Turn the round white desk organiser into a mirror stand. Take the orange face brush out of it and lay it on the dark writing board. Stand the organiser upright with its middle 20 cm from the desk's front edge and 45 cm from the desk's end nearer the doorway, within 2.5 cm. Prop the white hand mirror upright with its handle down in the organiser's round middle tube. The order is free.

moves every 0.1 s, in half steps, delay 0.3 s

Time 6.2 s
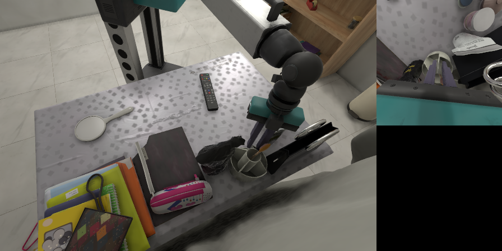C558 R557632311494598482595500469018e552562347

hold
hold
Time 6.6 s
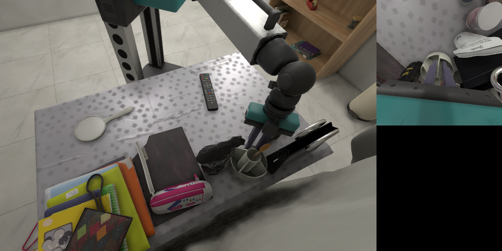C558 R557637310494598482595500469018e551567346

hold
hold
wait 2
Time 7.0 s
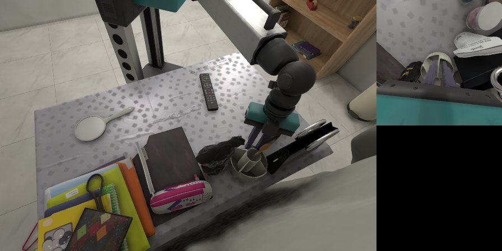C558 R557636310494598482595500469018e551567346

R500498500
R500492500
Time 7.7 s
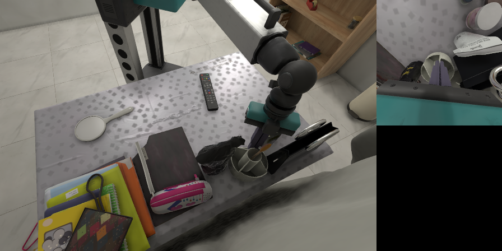C558 R557635310494598482595500469001e551566346

hold
hold
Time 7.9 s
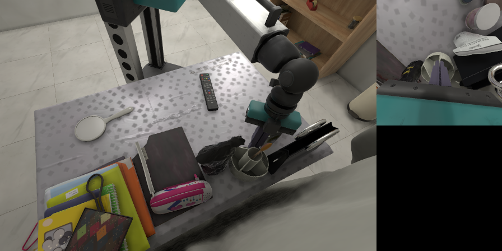C558 R557634310494598482595500469001e551565346

R503498512
R503498527
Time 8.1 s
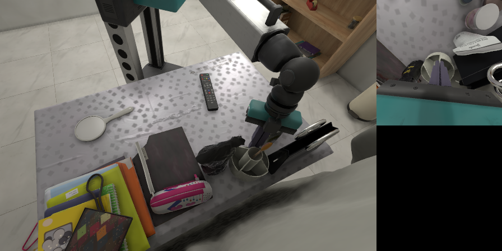C558 R557634310494598482595500469001e551564346

R502496547
R497498560
R489498566
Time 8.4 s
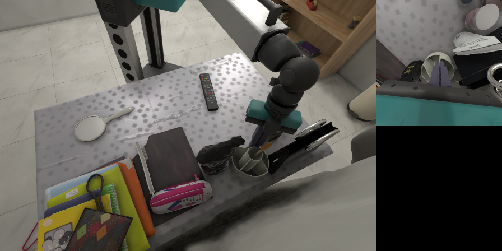C558 R557634311494598482595500469001e551564346

R478498566
R465494567
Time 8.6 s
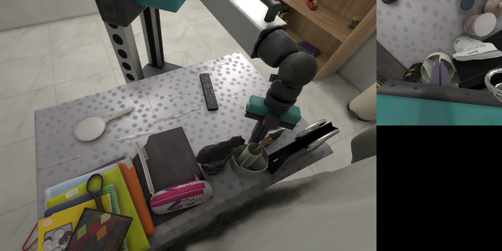C558 R558633315494598482595500469001e551564351

R455490569
R447488570500502500500
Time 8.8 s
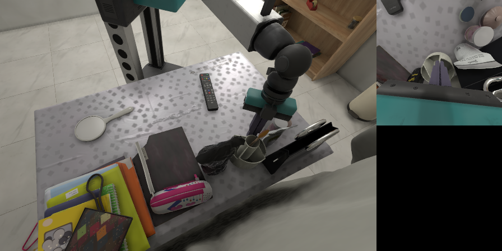C558 R556633322494598482595500469001e550564358

R440486569500506500500
R430484571500516500500
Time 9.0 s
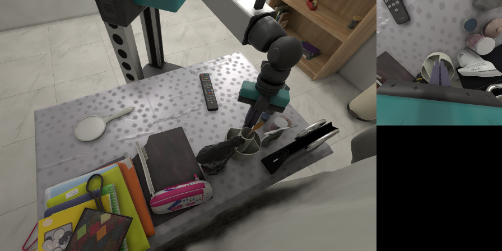C558 R553633329494598482595500469001e547564365

R420482573501524502500
R416480574501526502500
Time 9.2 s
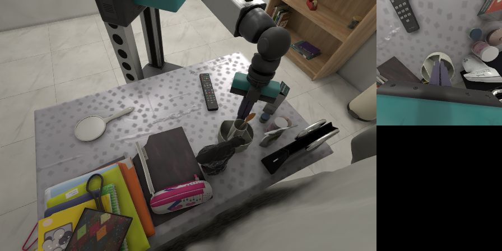C558 R548632336494598482595500468001e542563372

R416480572501528502500
R414482573500528500500
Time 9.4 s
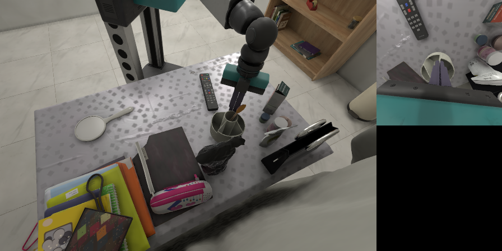C558 R541631344494598482593499464001e535562379

R416484572500528500500
R414486573501530502500
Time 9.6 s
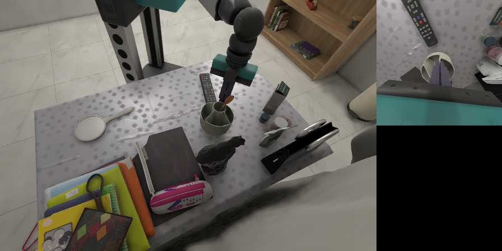C558 R532629352492598483589500455001e528560387

R417490572501530502500
R429510563500526500500
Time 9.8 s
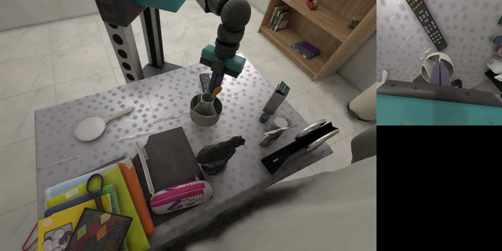C558 R523627359490598484584499446001e521558394

R445530549500522500500
R470546526501514502500
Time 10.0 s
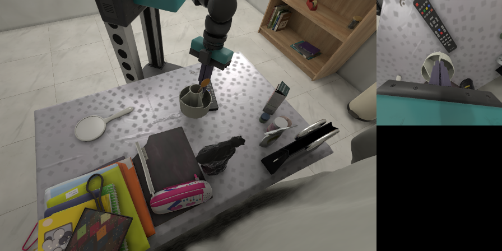C558 R514625367488598485578500437001e514557401

R490548508
R500538500
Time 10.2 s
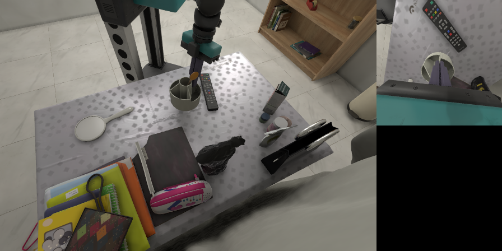C558 R506626374487598486571499430001e508558408

R500524500500500500516
R500510500
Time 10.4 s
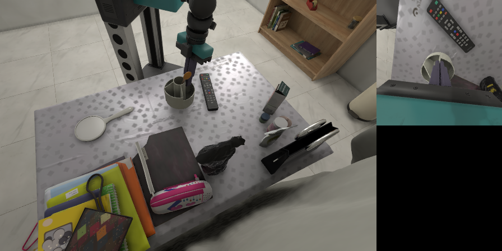C558 R502631377487598487567499426001e505561410

hold
hold
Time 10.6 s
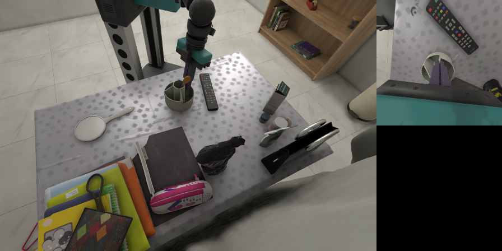C558 R502635377486598487567500426001e505565410

hold
hold
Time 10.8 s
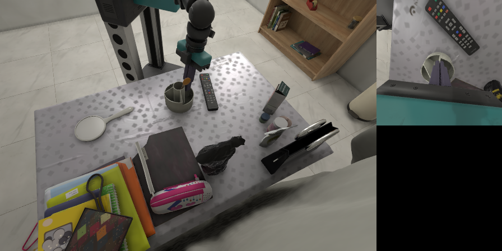C558 R502636377486598487567500426001e505566410

hold
R503488501
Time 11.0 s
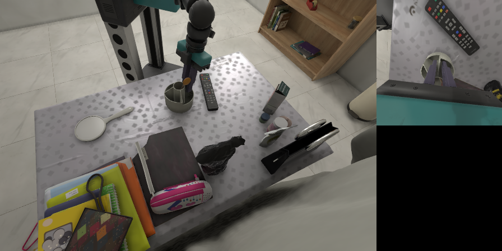C558 R502637377486598487567500426017e505566410

R505470502
R509442505
R512418503499502498522
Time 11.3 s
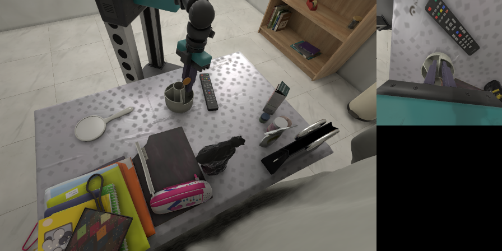C558 R502637377486598487567500426017e505566410

R516404487503506492500
R520402465506512484500
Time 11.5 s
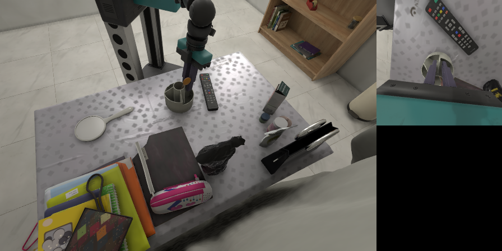C558 R502634378486598487567500426017e506564410

R522404449509516479500
R522410445510518476500
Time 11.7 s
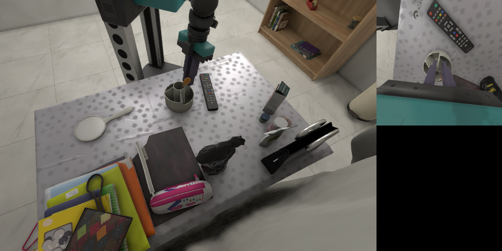C558 R504626378487598487567499425017e506557411

R515426453511518474500
R506448463510520472500
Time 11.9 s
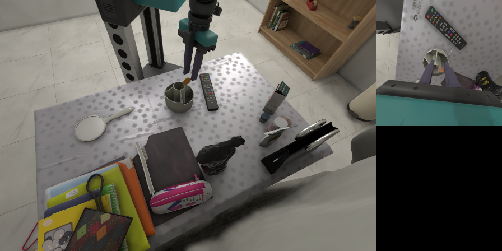C558 R506615375491599490564498423039e506548406

R497470477511522469500
R492488490511522469500
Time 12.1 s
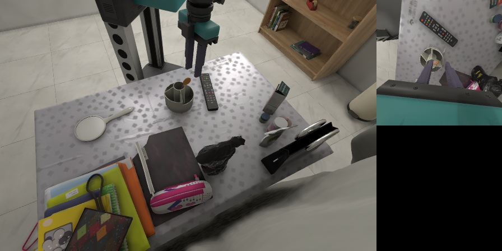C558 R508605369499600493558495419039e503540398

R485504500511522469500
R482516508511522469500
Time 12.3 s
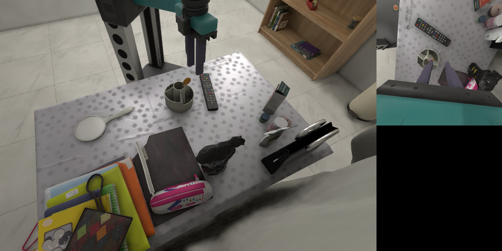C558 R509600365508600497552493415039e499535392

R478526514511522469500
R475530517511522469500
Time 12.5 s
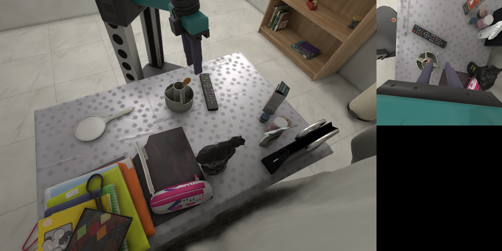C558 R508598364519598500544491410039e491534388

R473534518511522469500
R473534518511522469500
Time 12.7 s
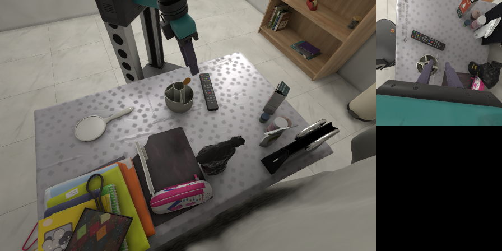C558 R506599365530595502535491407039e483537388

R473534518512522471500
R473532518510522472500
